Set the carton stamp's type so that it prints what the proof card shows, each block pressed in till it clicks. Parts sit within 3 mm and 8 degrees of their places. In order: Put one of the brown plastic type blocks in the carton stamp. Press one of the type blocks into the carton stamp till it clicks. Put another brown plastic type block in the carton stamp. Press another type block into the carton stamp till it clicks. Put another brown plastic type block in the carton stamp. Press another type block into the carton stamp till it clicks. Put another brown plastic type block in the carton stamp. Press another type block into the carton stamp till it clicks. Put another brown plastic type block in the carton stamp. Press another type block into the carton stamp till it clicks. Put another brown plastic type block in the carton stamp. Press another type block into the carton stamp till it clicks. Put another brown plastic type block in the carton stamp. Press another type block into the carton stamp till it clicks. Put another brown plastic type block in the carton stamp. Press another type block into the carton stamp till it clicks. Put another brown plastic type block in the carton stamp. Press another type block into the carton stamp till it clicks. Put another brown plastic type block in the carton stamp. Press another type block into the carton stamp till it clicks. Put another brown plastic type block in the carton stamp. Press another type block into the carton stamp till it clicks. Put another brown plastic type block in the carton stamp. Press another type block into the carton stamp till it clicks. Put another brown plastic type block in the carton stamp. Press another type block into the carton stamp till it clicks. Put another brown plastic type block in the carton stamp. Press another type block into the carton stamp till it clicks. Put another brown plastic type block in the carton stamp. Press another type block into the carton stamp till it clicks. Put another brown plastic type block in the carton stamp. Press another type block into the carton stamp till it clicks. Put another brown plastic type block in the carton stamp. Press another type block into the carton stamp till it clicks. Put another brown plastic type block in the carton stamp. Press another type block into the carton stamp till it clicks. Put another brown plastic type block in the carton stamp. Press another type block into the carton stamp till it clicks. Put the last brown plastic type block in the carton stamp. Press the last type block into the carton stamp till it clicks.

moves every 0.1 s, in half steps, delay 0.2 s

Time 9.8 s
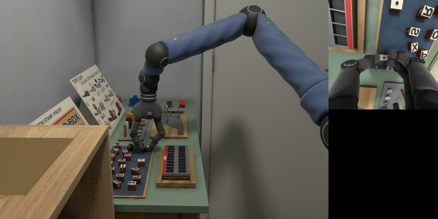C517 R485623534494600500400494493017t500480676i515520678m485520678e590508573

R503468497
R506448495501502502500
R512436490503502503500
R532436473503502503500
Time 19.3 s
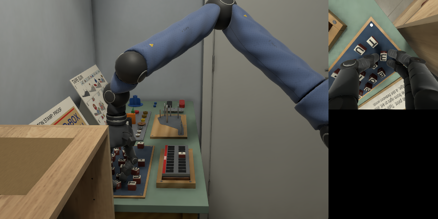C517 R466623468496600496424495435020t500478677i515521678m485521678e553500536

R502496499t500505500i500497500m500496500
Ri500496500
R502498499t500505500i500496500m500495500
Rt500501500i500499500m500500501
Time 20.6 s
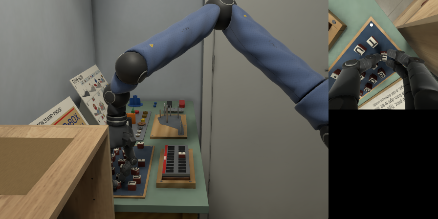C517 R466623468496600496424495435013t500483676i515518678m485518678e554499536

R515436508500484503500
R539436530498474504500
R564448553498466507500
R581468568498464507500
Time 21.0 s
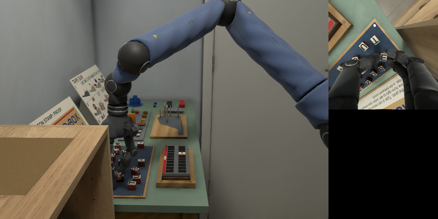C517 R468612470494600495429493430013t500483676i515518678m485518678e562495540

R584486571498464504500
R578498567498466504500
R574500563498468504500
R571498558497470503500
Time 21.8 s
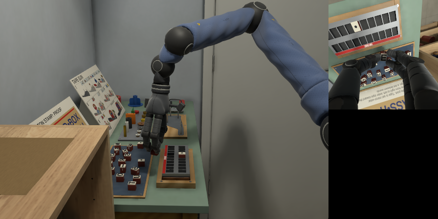C517 R498607497490599486471484406013t500483676i515518678m485518678e596512578

R536504527498470501500e545504519
R521506516498478501500e523508512
R509508508500488500500e508512509
R505504503502494499500
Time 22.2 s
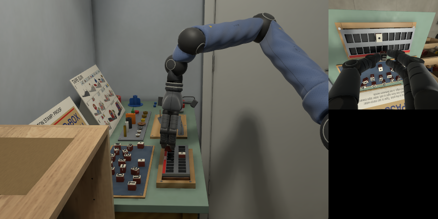C517 R507608504491598481493481402013t500483676i515518678m485518678e606516585

hold
hold
hold
hold
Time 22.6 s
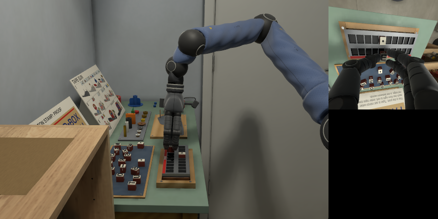C517 R508609505492598481498481402013t500483676i515518678m485518678e606516584

R502498499498500501500
hold
hold
hold
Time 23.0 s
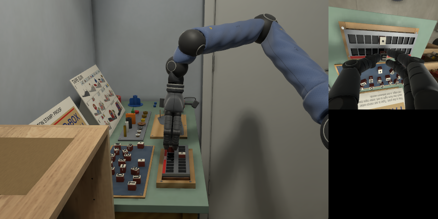C517 R508609505492598480498480402013t500483676i515518678m485518678e606517585

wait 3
R501502502496498498500
R500508503492496496500
R500516503493496498500
R501518502
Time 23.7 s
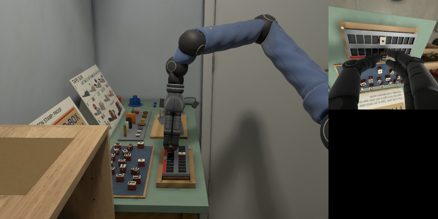C517 R508610505493597478498478402013t500483676i515518678m485518678e606519586

R502514499
R503508497
R506504500
R508500504
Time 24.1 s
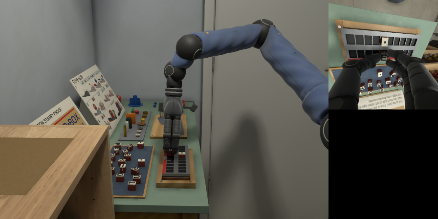C517 R508614506494597476500476403013t500483676i515518678m485518678e605522588

R505500503
R502500499
hold
hold
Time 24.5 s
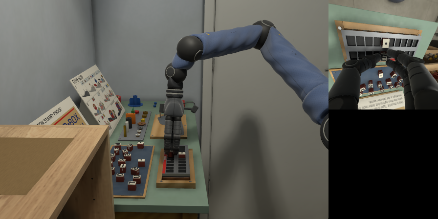C517 R508615506494597476500476403013t500483676i515519678m485518678e606523588

hold
Rt500504499m500495499
Rt500501500i500498500m500498500
Rt500499500i500501500m500501500
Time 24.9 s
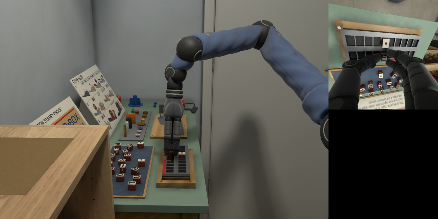C517 R508615506494597476499476403013t500483676i515518678m485518678e605523588

Rt500498500i500502500m500502500
Ri500502500m500502500
hold
Rt500498500
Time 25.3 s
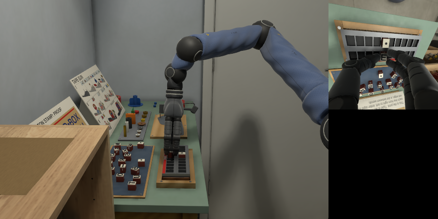C517 R508615506494597476499476403017t500481677i515520678m485519678e605523588

R503486497503500497500
R502474493505502496500t500498500
R499470480506502495500m500501500
R498476470508500494500
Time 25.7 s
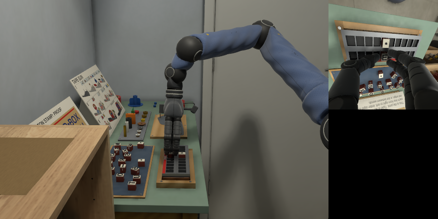C517 R508614506495597477499477403019t500479677i515521678m485520678e604520586

R498490467505500493500
R499502474503502495500
R502510487
R503510497
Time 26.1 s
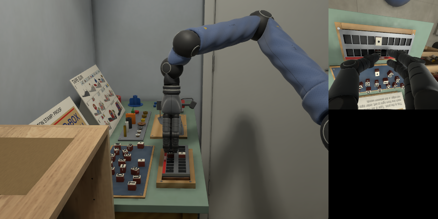C517 R508610500499598482497482402020t500478677i515521678m485521678e598512579

R503510503
R501512502t500498501
Rt500496502
R502510499t500495502
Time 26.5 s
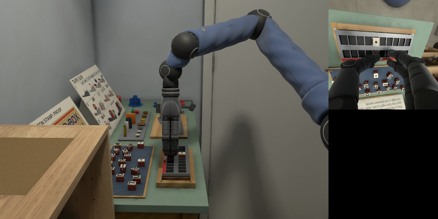C517 R508612500500598483497483402017t500481675i515521678m485521678e597512579

Rt500494503
Rt500493503
R503506497498496501500t500490503i500503500m500503500
R502494499500484500500t500488503
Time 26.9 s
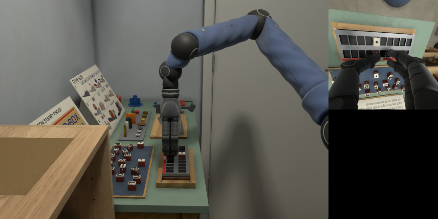C517 R508612500500599483497483402017t500481675i515521678m485521678e597512579

R494480502501468502500t500488503m500502500
R469472510503450500500t500490503
R445472518504438502500t500501500
R427484525505434503500t500505499
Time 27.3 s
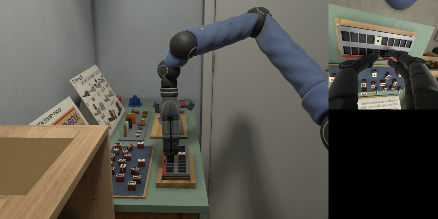C517 R506610501502599484513484402031t500470678i515523678m485524678e595506574

R420492529505432503500
R417496532504432505500t500503499
R417498532505432506500
R417502532505432506500e434488441
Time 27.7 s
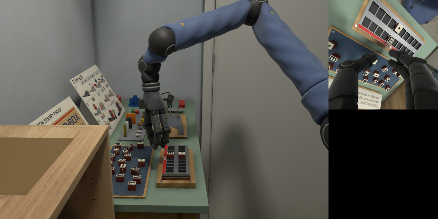C517 R490608507508599490559487420027t500474677i515524678m485524678e583494557

R421510528504432507500e433506455
R437524525504432507500e442526481
R456532519504434507500e457524489
R477528509501446507500
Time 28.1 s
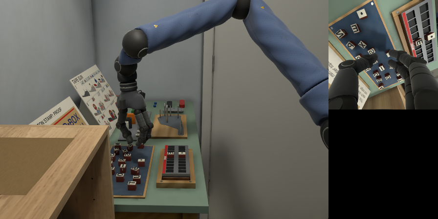C517 R472610513509600496590490458027t500474677i515524678m485524678e570493546

R491518502501460507500
R502510499501476504500
R504504499503488503500
R503502500501496502500
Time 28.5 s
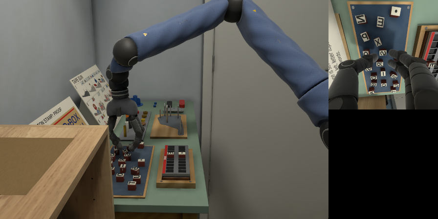C517 R467616515506600499600494494027t500474677i515524678m485524678e567493544

hold
hold
hold
R503496497
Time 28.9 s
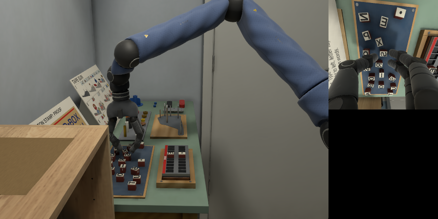C517 R467617515506600500600494497027t500474677i515524678m485524678e567493544

hold
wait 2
R502512499
R502526499
R502528499500498500500
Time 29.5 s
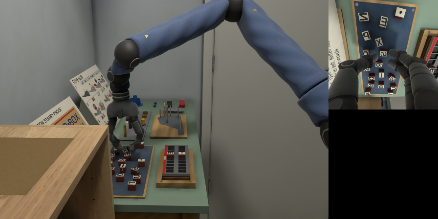C517 R467618515506600500600494497027t500474677i515524678m485524678e567494544

R502518499
R504510499
R504504499
hold
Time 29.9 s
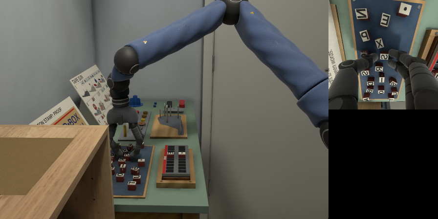C517 R467623515506600500600494498027t500474677i515524678m485524678e565496545

hold
Rt500505500i500495500m500495500
hold
Rt500505500i500495500m500495500
Rt500501499i500499499m500499499
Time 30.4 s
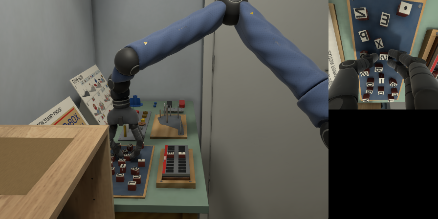C517 R467623515506600500600494497020t500478677i515521678m485520678e565496545

Rt500504498i500497499m500498499
Rt500507497i500495498m500496498
hold
Rt500507498i500494498m500495499
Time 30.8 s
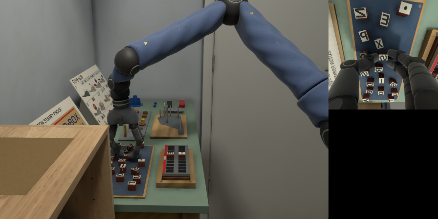C517 R467623515506600500600494497018t500479676i515520678m485519678e565496545

hold
hold
R502484499i500493498
R503468500
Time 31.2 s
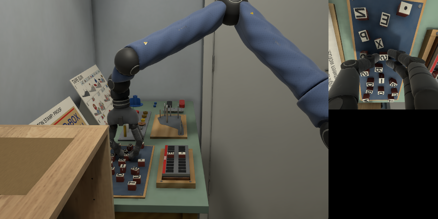C517 R467623515506600500600494497017t500480676i515520678m485518678e565496545

R507448499
R519436497499500498500e516496510
R543436495496500495500e529508534
R570450493495502494500
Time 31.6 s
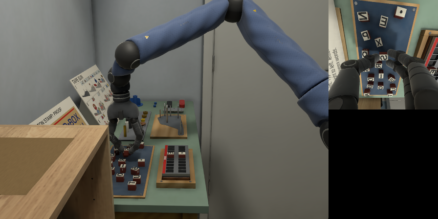C517 R469614515506600500600494498017t500480676i515520678m485518678e569493546

R587468491495500494500
R595482488496500495500e557492533
R597494488496500493500e555496534
R599498487496500493500e554504538
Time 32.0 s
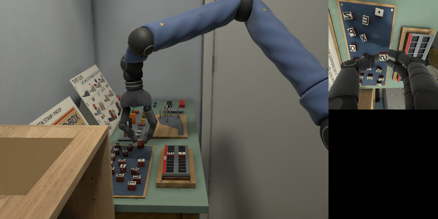C517 R485607513508600496600491497017t500480676i515520678m485518678e581493555

R597500488495500494500
R596500489495500494500
R584500491496500493500
R569502491496500493500
